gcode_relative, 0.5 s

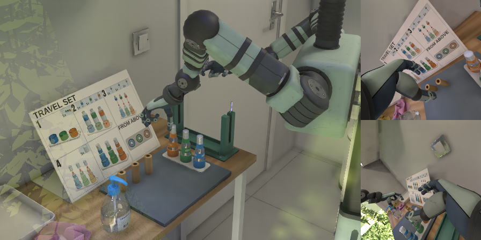R 435 -213 259, -6 100 -5, 100 6 0, 59, tips 13 4 104, 20 75 105, 5 75 105, -8 34 55. L 511 95 195, 2 1 -100, -100 1 -2, 60, tips 12 -3 104, 20 -75 105, 6 -75 105, -8 -34 55. Base. Camera -63 1332 953, 33 -81 -48, -93 -37 0

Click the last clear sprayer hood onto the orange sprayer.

M2
